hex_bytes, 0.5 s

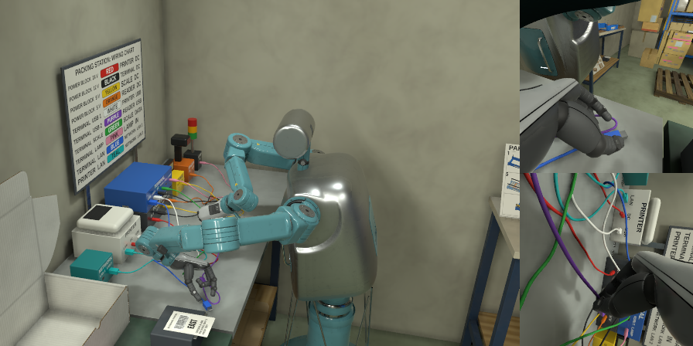R -156 909 1674, -21 65 73, -96 1 -28, 0, tips 16 39 125, 17 50 125, 6 45 63. L -119 933 1266, 37 71 -61, -85 0 -52, 17, tips 15 -24 125, 15 -69 125, 7 -43 74. Base. Camera 974, 2 40 92, 100 -4 0

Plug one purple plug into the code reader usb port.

9CD7E6922800800800FFF800800800800800800800800800800800800800800800D3A800800800800800800800800800800800800
